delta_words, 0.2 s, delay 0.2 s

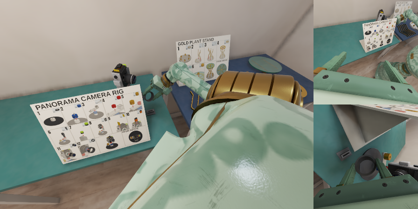R -41 491 466, -68 73 -7, -72 -69 -11, 56. L -539 210 -72, 23 65 72, 94 2 -33, 110. Base. Head -54 50. Camera 620, 0 77 64, 100 0 0

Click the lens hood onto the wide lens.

R left 26 up 20 away 40 tipaway 28 ccw 30 tipright 7 close 10 L right 0 B500500500
